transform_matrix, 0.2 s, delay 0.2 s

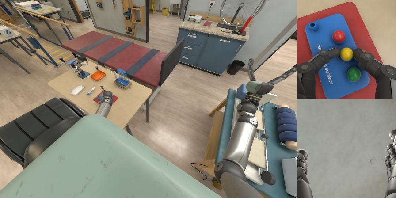R 774 -236 1308, 63 10 77, 26 91 -33, 126, tips 0 -75 145, 23 74 147, 0 74 147, -23 74 147. L 410 711 818, 25 63 -73, 91 -41 -5, 19, tips 0 20 145, 23 -99 133, 0 -17 146, -23 -95 136. Base. Head 32 53. Camera 117 41 1590, 50 31 -81, 53 -85 0
right matrix: 0.736 0.257 0.626 0.774 -0.406 0.908 0.105 -0.236 -0.542 -0.332 0.772 1.308; gripper: 0.126; thumb: 0.000 -0.075 0.145; index: 0.023 0.074 0.147; middle: 0.000 0.074 0.147; ring: -0.023 0.074 0.147
left matrix: 0.331 0.911 0.246 0.410 0.656 -0.410 0.634 0.711 0.679 -0.049 -0.733 0.818; gripper: 0.019; thumb: 0.000 0.020 0.145; index: 0.023 -0.099 0.133; middle: 0.000 -0.017 0.146; ring: -0.023 -0.095 0.136
base: 0.000 0.000 0.000
head: 0.559 0.933

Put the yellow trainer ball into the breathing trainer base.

right matrix: 0.736 0.257 0.626 0.774 -0.405 0.908 0.103 -0.236 -0.542 -0.330 0.773 1.308
left matrix: 0.332 0.910 0.248 0.409 0.655 -0.412 0.634 0.710 0.679 -0.048 -0.733 0.817; gripper: 0.023; thumb: 0.000 0.022 0.145; middle: 0.000 -0.018 0.146; ring: -0.023 -0.094 0.137
head: 0.558 0.933
